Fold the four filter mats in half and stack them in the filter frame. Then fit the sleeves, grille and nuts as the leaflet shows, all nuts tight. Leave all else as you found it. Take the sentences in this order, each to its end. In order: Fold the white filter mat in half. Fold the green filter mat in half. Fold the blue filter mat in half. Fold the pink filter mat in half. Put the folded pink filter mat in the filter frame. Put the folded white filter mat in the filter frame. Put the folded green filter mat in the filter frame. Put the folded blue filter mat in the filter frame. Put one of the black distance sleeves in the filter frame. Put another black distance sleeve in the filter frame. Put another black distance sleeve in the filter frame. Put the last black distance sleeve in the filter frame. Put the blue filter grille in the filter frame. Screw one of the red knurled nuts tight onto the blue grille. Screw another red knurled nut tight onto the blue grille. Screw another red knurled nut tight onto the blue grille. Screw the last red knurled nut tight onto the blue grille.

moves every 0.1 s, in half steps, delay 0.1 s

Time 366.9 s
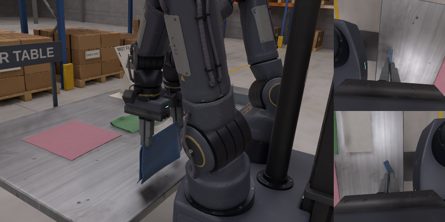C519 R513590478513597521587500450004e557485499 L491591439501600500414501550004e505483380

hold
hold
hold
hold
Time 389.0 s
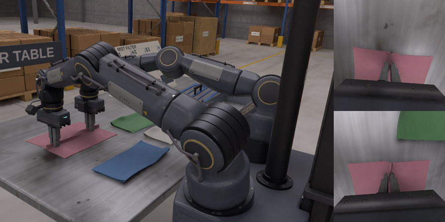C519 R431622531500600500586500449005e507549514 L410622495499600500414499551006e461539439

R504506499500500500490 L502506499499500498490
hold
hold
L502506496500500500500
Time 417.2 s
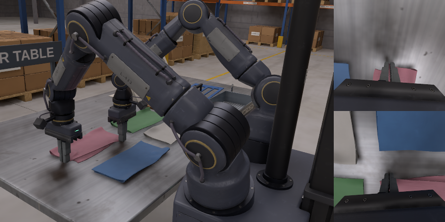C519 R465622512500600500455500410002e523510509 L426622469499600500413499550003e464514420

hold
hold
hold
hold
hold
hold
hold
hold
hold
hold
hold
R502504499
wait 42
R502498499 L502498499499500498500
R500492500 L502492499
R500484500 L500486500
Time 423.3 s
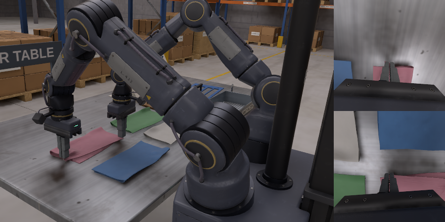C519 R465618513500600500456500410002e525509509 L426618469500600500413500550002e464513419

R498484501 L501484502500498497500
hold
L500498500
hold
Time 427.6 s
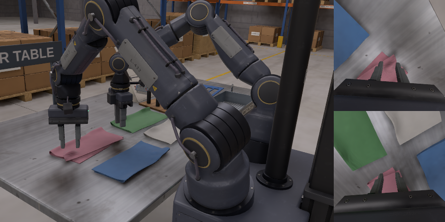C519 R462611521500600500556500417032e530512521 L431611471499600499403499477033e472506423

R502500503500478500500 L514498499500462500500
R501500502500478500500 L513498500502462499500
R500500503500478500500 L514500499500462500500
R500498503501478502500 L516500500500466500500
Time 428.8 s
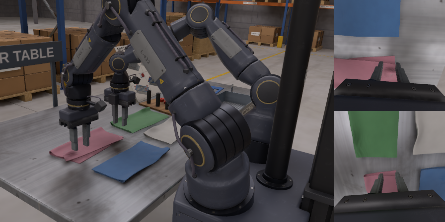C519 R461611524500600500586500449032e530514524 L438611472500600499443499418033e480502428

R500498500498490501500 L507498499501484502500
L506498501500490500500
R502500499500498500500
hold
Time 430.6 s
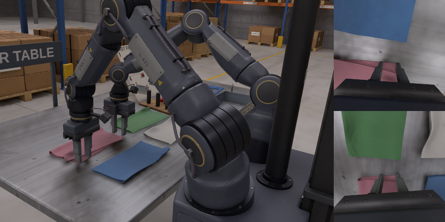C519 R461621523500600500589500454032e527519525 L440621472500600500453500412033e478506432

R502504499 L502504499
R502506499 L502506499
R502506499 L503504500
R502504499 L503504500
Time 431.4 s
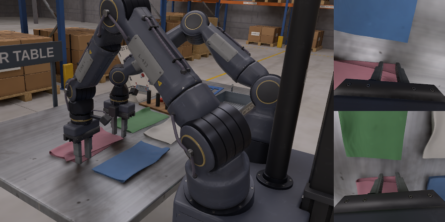C519 R461622523499600500589501454032e526520525 L440622472500600500453500411030e478507433

hold
L502504496500500500509
R502504499500500500496 L502504496500500500506
hold
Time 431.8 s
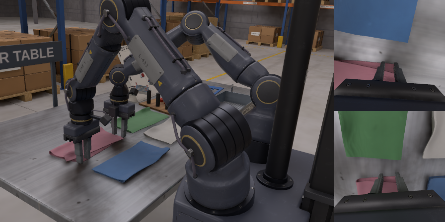C519 R461622523499600500589501454032e526520525 L440622472500600501453501412024e478507433

hold
L502504499499500498496
hold
hold
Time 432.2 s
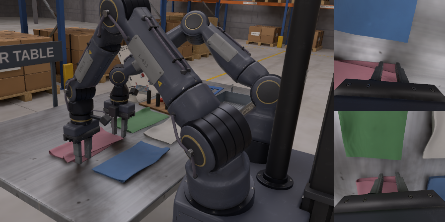C519 R461622523499600500589501454032e526520525 L440622472500600501453501412032e478507433

hold
hold
L503506498
hold
R503504500502500499496 L503504498498500501495
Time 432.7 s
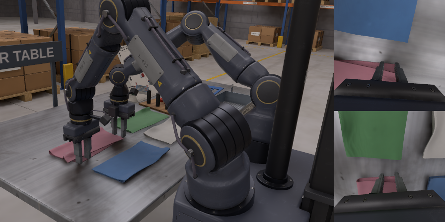C519 R460622523499600500589501454028e526520525 L440622472500600501453501412028e478507433

hold
R503504500500500500494 L502504496500500500495
hold
R503504498499500498496 L502504496499500498496
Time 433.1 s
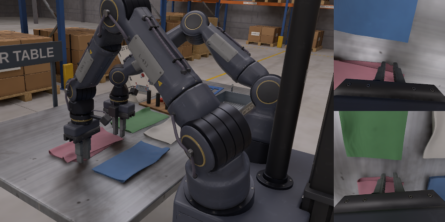C519 R460622523499600500589501454019e526520525 L440622472500600501453501412019e478507433

hold
R504504499502500499495 L502506499498500501495
hold
R503504500500500500497 L502504496500500500497
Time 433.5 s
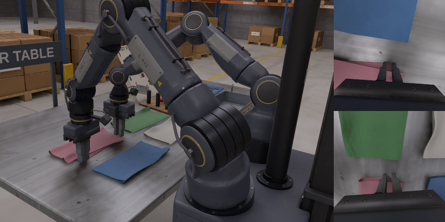C519 R460622523499600500589501454011e526520525 L440622472500600501453500412012e478507433

hold
R503504500502500499497 L502506496499500498497
R503504500502500499500
hold
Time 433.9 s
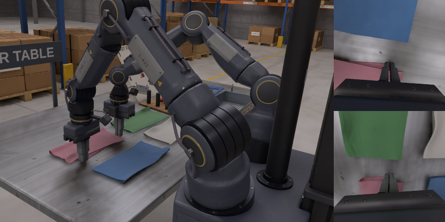C519 R460622523499600500589501454000e526520525 L440622472500600501453501412004e478507433

L502504496
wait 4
L502506496
hold
hold
hold
L502504496
hold
hold
hold
L502506496
hold
hold
L502504496
hold
hold
hold
L502506496
hold
hold
hold
L502504496
hold
hold
hold
L502506496
hold
hold
hold
L502504496
hold
hold
hold
L502506496
hold
hold
hold
L502504496
hold
hold
hold
L502506496
hold
hold
hold
L502504496
hold
hold
hold
L503506498
hold
hold
L502504496
hold
hold
R503496500 L502500496
R504490499 L502496496
R504484499 L502490499498498501495
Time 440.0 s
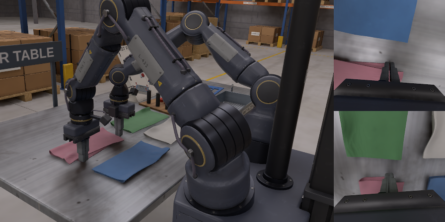C519 R460622523499600500589501454000e526520525 L440622472500600501453501412003e478507432

R502478499 L502484499
R503474500499500498500 L502482499500500500500
R503474500 L500484497
R503480500 L502486499499500498500
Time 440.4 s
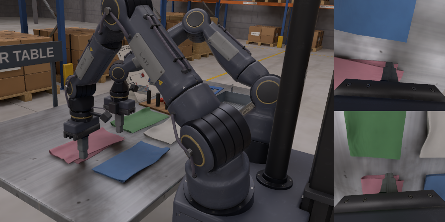C519 R461618523500600500589500454000e528518525 L440620472500600500454500411000e479505432

R502488499
hold
hold
R502496499 L499494498500506500500
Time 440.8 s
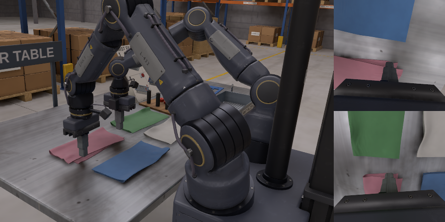C519 R461616524500600500589500454000e528517525 L440618472500600499454500411000e479504431

R502494499500500500506 L496490498500514500510
R503490498 L492488496500520500507
R503490498500500500507 L492488496500522500508
R503490498 L492486496501524502500
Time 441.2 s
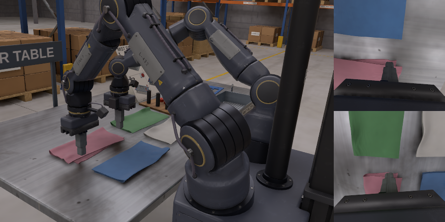C519 R461614523501600500589499454004e529516525 L439616471501600499445500417000e479504430

R502490499500500500504 L492486496501526502508
R502488499 L492486496500526500500
R503488498501500502503 L490486497500528500500
R504486499 L489486496500530500500
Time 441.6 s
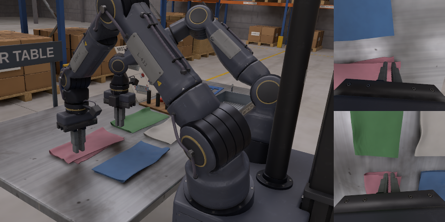C519 R461612523501600500589499454008e529515525 L437614471500600499430500428009e477504427

R504486499500500500503 L489488496500534500505
R505486496 L489490496500536500500
R505486496 L489492499501536502500
R505486496 L489494499501536502500
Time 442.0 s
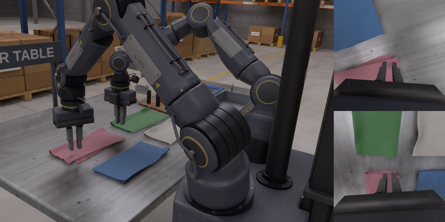C519 R462610523500600500589500454011e531514524 L434611470500600500415500448014e475504424

R505486496500500500505 L490496497500536500505
R505486496 L489498496500536500500
R505486496500500500503 L492498499500536500500
R505486496 L490498497500538500500
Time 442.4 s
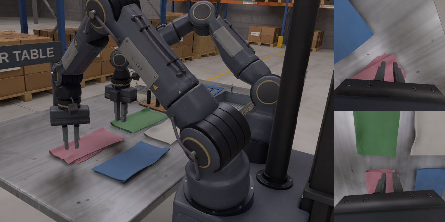C519 R462607523500600500589500454019e532512524 L431611470500600500404500472019e473505422

R505486496500500500504 L492498499500538500504
R506486495 L490498497500536500500
R506486495 L492498499500536500500
R506486495 L492498499500536500500
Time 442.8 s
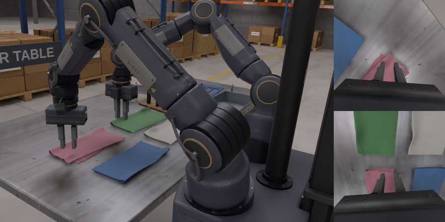C519 R463604522500600500589500454023e533511524 L429611470500600500400500498023e470507420

R506486495500500500505 L492498499500534500503
R506488495 L493498501500532500500
R505488493 L494498499500530500500
R505490493 L494498499501528502500
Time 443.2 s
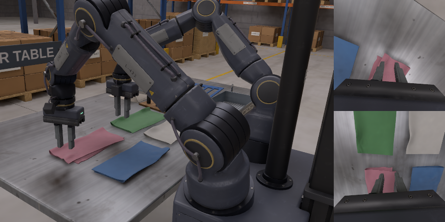C519 R464602521500600500589500454028e534509523 L427611470500600500403500523026e468508419

R505490496500500500504 L496498501501526502503
R505492496 L496500501500524500500
R505492496 L497500500500522500500
R505492496 L497498500500520500500
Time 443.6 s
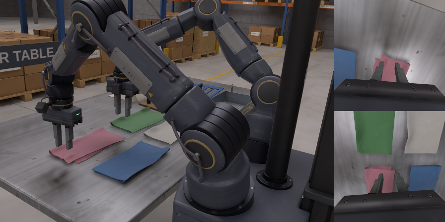C519 R464600520500600500589500454032e535508523 L426611470500600500408500540029e467509418

R505492496 L499498498500518500500
hold
R502498499500500500503
L500498500
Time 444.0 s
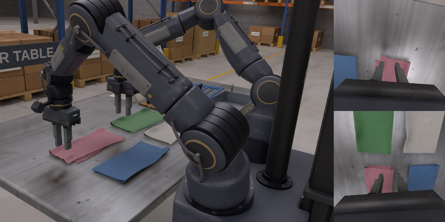C519 R465599520500600500589500454032e536507522 L425611470500600500413500549029e466510417

hold
hold
hold
hold
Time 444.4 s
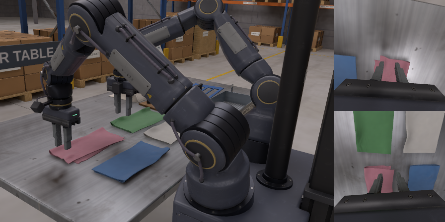C519 R465599520501600500589499454035e536507522 L425611470500600500413500549029e466510417

hold
L508504497500504500500
L511512494500506500503
L511520494500506500500
L511524494500504500500
L509526495
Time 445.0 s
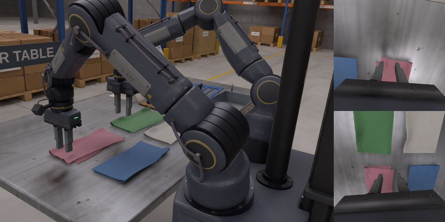C519 R465599520501600500589499454035e536507522 L427613469500600500415500552029e465511417

L505526496
L502524499
L503520500
L503510500
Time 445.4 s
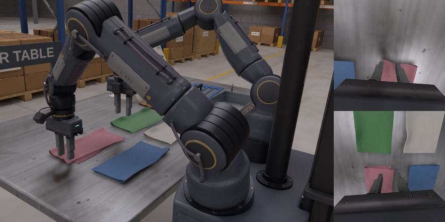C519 R465599520501600500589499454035e536507522 L427619469500600500415500553032e464513418

hold
hold
hold
L502500499
L502504499
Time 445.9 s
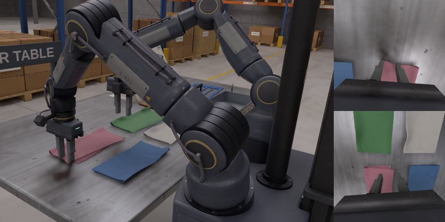C519 R465599520501600500589499454035e536507522 L428620469500600500415500552032e464513418

L502506499
L502504499
L502504499
L502504499
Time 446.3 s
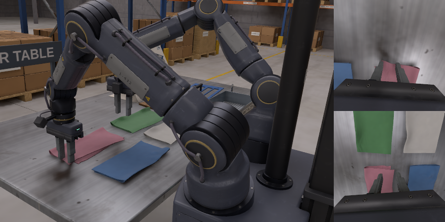C519 R465599520501600500589499454035e536507522 L427621469500600500415500553032e463514418

hold
L502502499
L502504499
hold
hold
L502504499500500500495
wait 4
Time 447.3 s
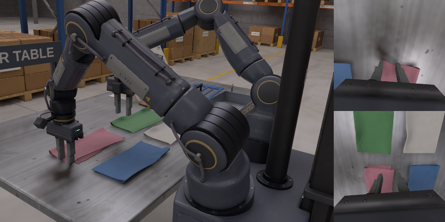C519 R465599520500600500589499454035e536507522 L427622469500600500415500553032e463514419

L503502498
L503502498500500500496
L503504498
L503504498498500501495
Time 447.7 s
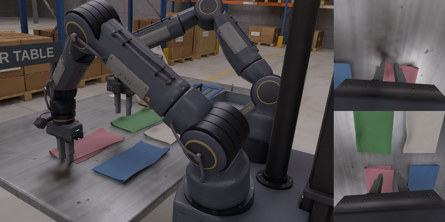C519 R465599520501600500589499454035e536507522 L427622469500600501415500553024e463514418

hold
L503504498499502498496
hold
L502504499499500498495
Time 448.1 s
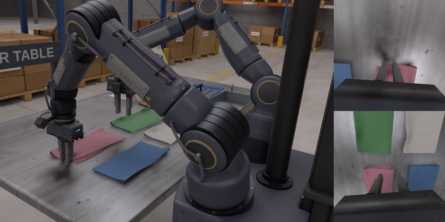C519 R465599520500600500589499454035e536507522 L427622469499600500415499553016e463514419

hold
L503504498500500500497
hold
L503504498500500500497
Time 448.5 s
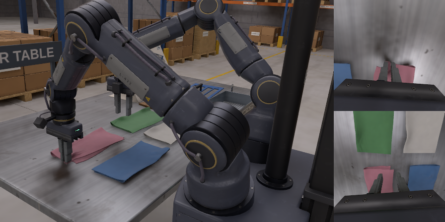C519 R465599520500600500589499454035e536507522 L427622469500600500415500553008e463514419

hold
hold
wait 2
L503504498499500498490
hold
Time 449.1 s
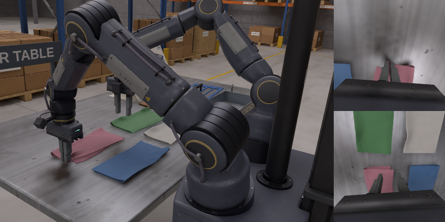C519 R465599520500600500589499454035e536507522 L427622469500600501415499553005e463514418

hold
hold
L503504498498500501500
hold
hold
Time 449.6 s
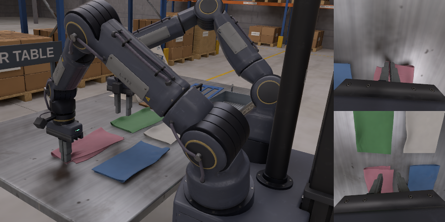C519 R465599520500600500589499454035e536507522 L427622469500600500415500553004e463514419

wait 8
L503498498
L502490499
L502486499
L500480500
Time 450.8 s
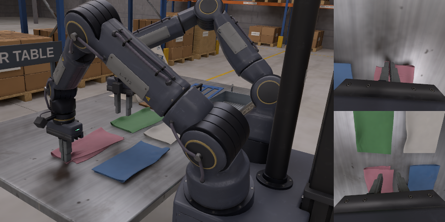C519 R465599520501600500589499454035e536507522 L427621469500600500415500553004e463514418

L498478501
L497476502
L495478504
L495478504
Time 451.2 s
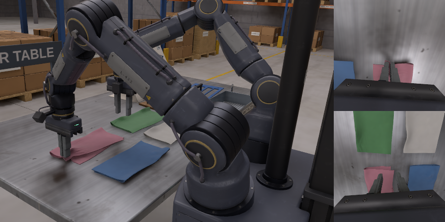C519 R465599520501600500589499454035e536507522 L427617469500600500415500553004e464512418

L494476505
L494476505
L492476506
L489476509
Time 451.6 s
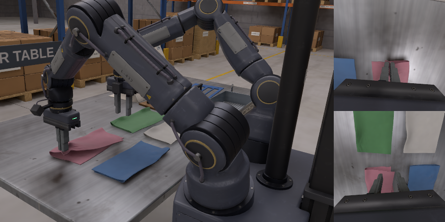C519 R465599520501600500589499454035e536507522 L425613470500600500415500553004e465511417

L485476510
L483478511
L480480510
L480480510
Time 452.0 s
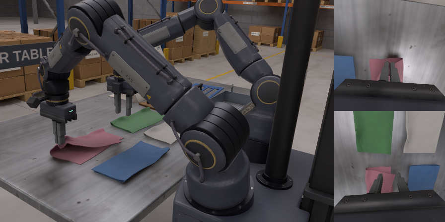C519 R465599520501600500589499454035e536507522 L422608472500600500415500553004e465512418

L480482510
L480482513500500500500
L480484513
L479484512
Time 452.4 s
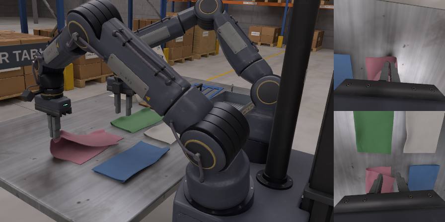C519 R465599520500600500589499454035e536507522 L417604475500600500415500553004e464514420

L477486513
L477490513
L479494512
L480496510
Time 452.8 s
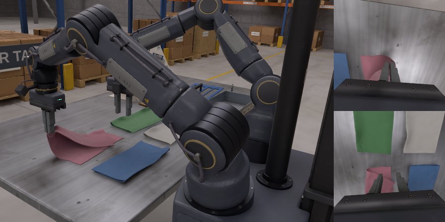C519 R465599520500600500589499454035e536507522 L412602478500600500415500553004e462518423

L480496510
L483498511
L482500509
L483500508
